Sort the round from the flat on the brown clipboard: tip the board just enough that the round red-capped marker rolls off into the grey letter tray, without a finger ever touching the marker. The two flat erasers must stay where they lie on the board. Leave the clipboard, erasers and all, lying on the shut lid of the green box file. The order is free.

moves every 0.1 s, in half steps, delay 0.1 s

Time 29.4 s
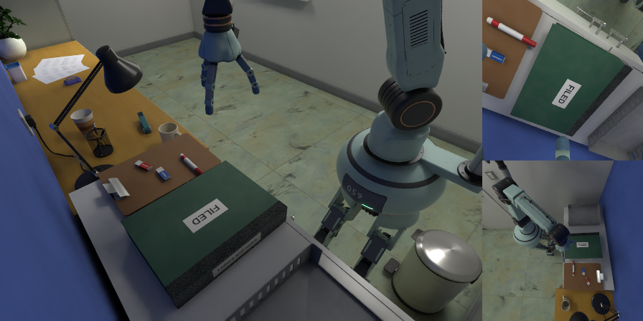C541 R485582407500600500563500423142t500418647i571541647m429541647e571508405

hold
Rt500508503i497498502m503498502
Rt500537510i482492507m517490507
Rt500569507i462482510m536479510
Rt500591489i451476507m547472507
Rt500579476i456478502m542475502
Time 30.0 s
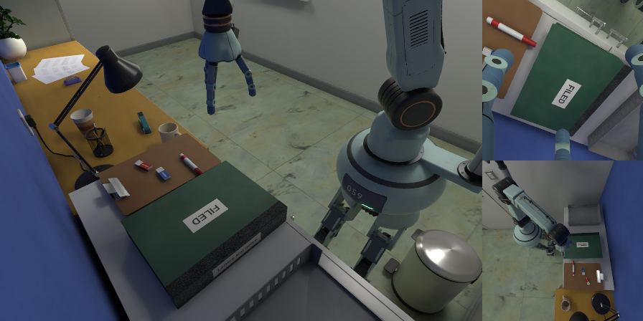C541 R485582407500600500563500423103t500453657i556534653m443532653e571508405

Rt500546478i473486499m526484499
Rt500518488i494497500m506497500
Rt500505496i498499499m502499499
Rt500494504i496496492m506497492
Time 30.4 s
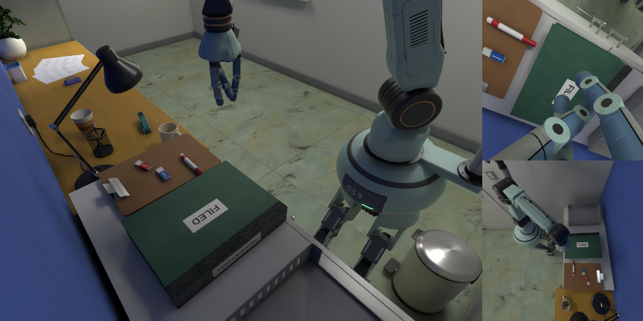C541 R485582407500600500563500423031t500529634i516514656m482510656e571508405

Rt500480511i495493474m507496473
Rt500474513i501496458m502499459
Rt500478509i506501462m495503462
Rt500485507i504504475m496505478
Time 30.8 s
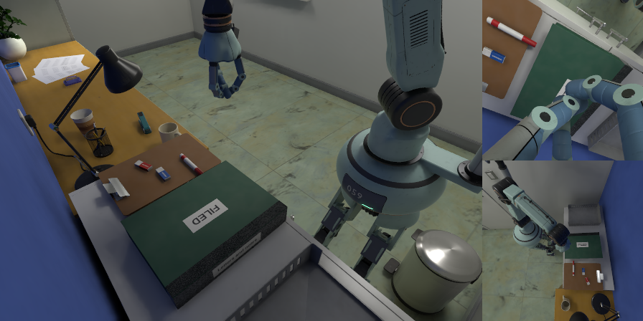C541 R485582407500600500563500423014t500519639i512506634m488504634e571508405

Rt500492503
Rt500496501i502501497m498502497
Rm499501497
R500506504500504504500m499501497
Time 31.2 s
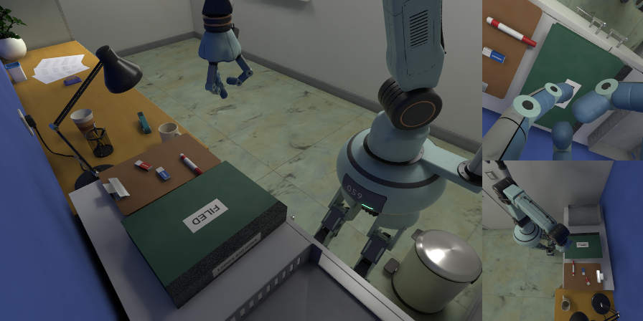C541 R485582407500600500563500423010t500502646i516509609m485509611e571508405

R500514510502510508500
R503524514501516514500
R505532518503522520500
R507536520503524524500
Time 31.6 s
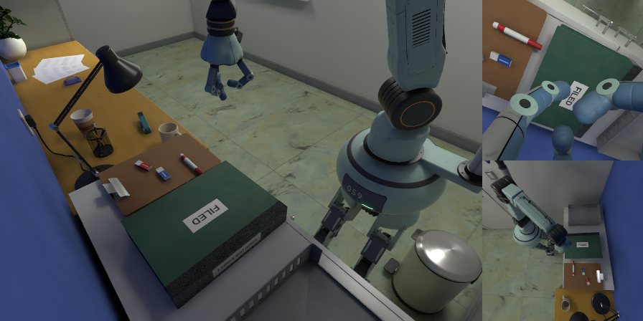C541 R485585408494600501558504419009t500500647i516509609m484510608e574507405

R507538520503524524500
R507538518501526522500
R509540518501526522500
R509542520501526522500
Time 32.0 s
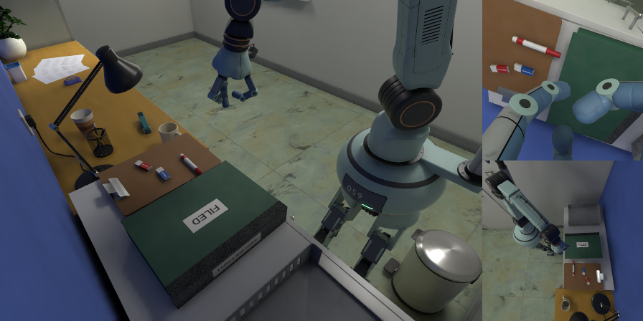C541 R486593413478597506540514409009t500500647i516509609m484510608e582505404

R511540518501526522500
R511540520501528522500
R511540522499526522500
R509540524497526522500
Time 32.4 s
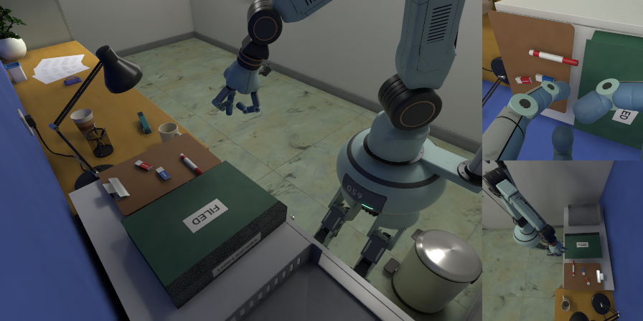C541 R488602417464592512518520404009t500500647i516509609m484510608e587503404

R507540528497526524500
R507540530495524524500
R505538530491520522500
R503536530487518520500
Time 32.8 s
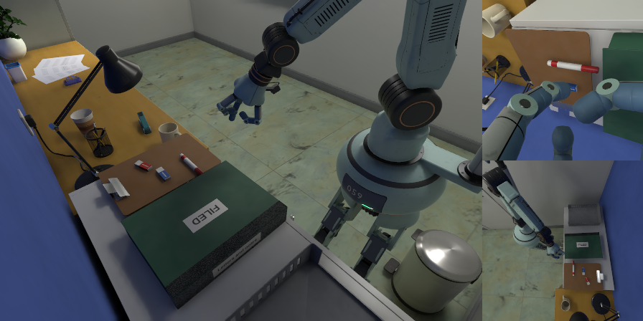C541 R489611424451585518496519402009t500500647i516509609m484510608e588503404

R503536530483516517500
R499532528483514513500
R499526524484510507500
R499524520482508505500
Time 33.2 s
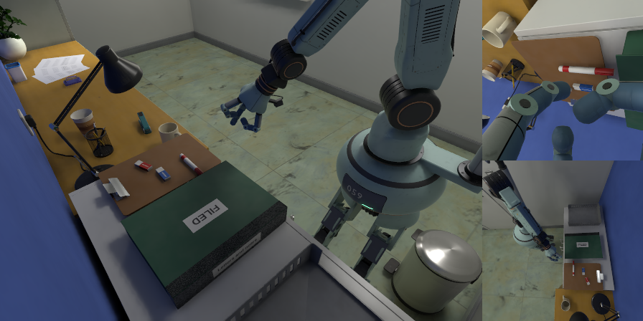C541 R489619430442580516482506402009t500500647i516509609m484510608e583504406

R499528524478506503500
R497532530472508501500
R495536532468508499500
R495534532468508497500
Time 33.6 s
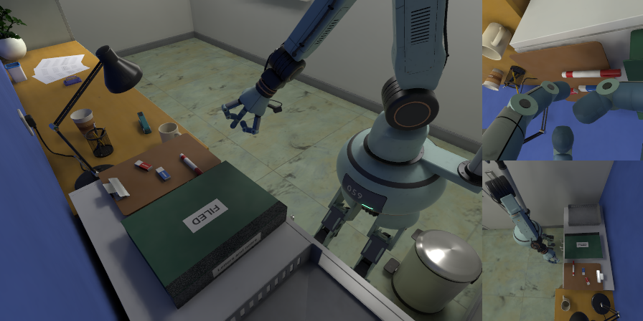C541 R489625435440580506476489404009t500500647i516509609m484510608e576506410

R495532532468508495500
R493530534466506493500
R489526534466506491500
R487526534468506491500
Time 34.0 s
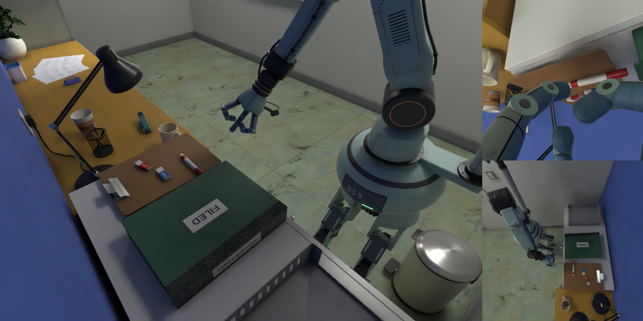C541 R488632441443581489470466411009t500500647i516509609m484510608e565511419

R485524533468504491500
R483522533468504491500
R481522533468504491500
R479522533466504491500
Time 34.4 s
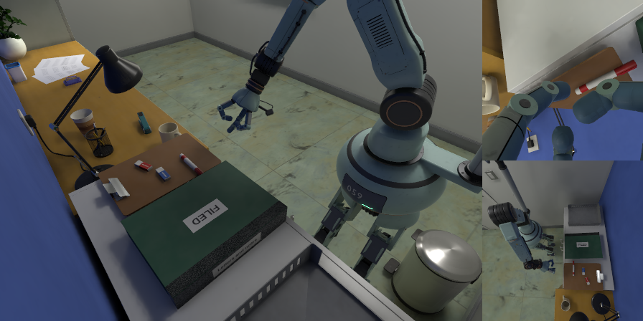C541 R485637448448580470464448423009t500500647i516509609m484510608e556518431

R479520533466502491500
R483520531468500489500
R487518528474500491500
R491514520480500493500
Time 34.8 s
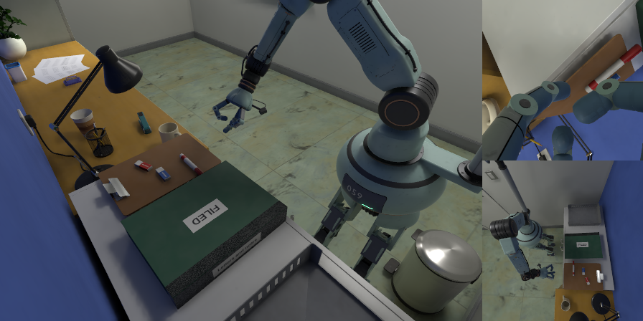C541 R481642455454574452458434438009t500500647i516509609m484510608e548528444

R496506510
R500502504496500500500
hold
R500500500
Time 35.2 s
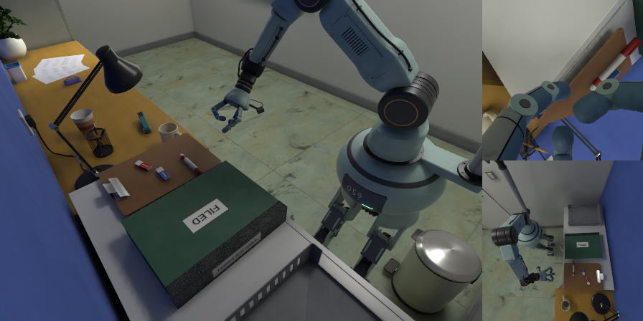C541 R480644457456571445456429445009t500500647i516509609m484510608e545533449

hold
R488506504
R471514513500498500500
R451524522498492502500
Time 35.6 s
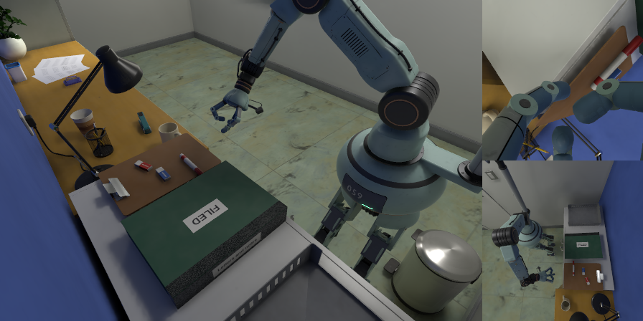C541 R478645458456571445456429445009t500500647i516509609m484510608e545534450

R435532530496490502500
R429536533496488502500
R427536533498488504500
R435530516498492504500
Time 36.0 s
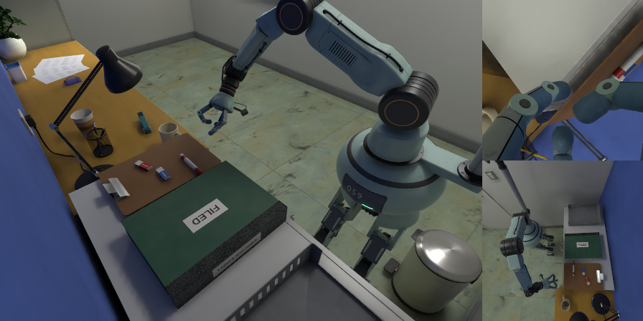C541 R464651465460569439462427443009t500500647i516509609m484510608e537548456

R446520494498494502500
R455510478
R463504471500500502500
R469502469
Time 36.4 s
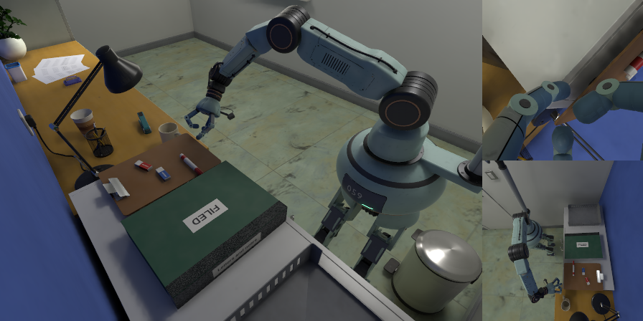C541 R453655463462568437465426442009t500500647i516509609m484510608e531561458

R473500469498502502500
R477500469
R481500473498500502500
R483498477498500502500
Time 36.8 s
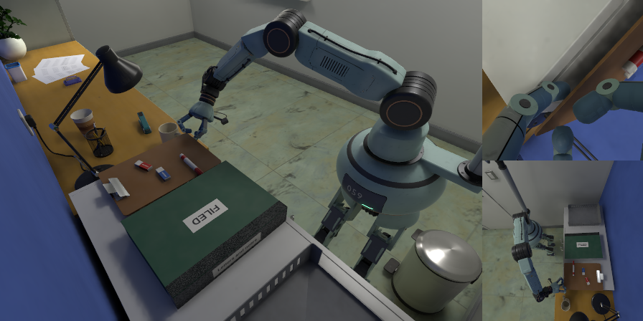C541 R447655456461567436465425443009t500500647i516509609m484510608e528563454

R487496481498500502500
R492494488498500502500
R496492494
hold
